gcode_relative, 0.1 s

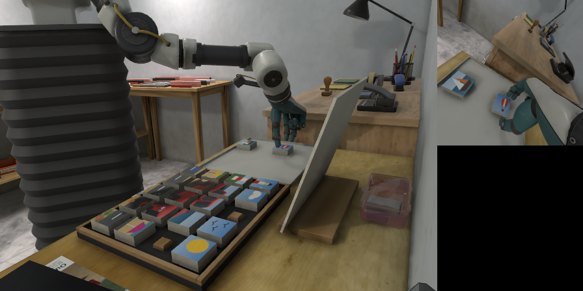R 533 -329 48, 0 0 -100, 83 56 0, 51, tips 15 14 124, 23 80 126, 6 80 126, -10 40 66, -21 39 59. Base. Camera 120 -1061 292, 28 91 -29, 95 -31 -5

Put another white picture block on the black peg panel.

G91 G1 X1.9 Y2.2 Z-0.6 A-0.1 B-0.1 C1.5 S51.6
